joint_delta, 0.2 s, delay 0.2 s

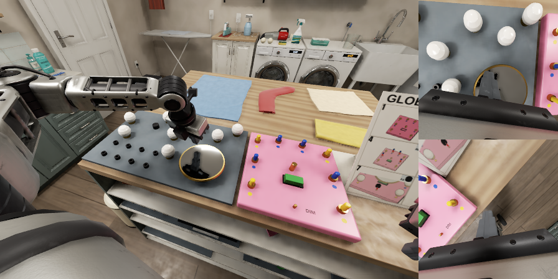R joints 114 66 -120 135 -102 79 -85, 351 -257 1007, 19 -10 -98, -43 -90 1, 0. L joints 82 67 -89 123 67 -75 57, 432 260 991, 34 -1 -94, -3 -100 0, 0. Torso joints 472. Base. Head 28 43. Camera 113 39 1351, 65 34 -68, 47 -88 0

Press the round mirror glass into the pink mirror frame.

R440262557451498485663500 L482596500495551579275500 B500500500
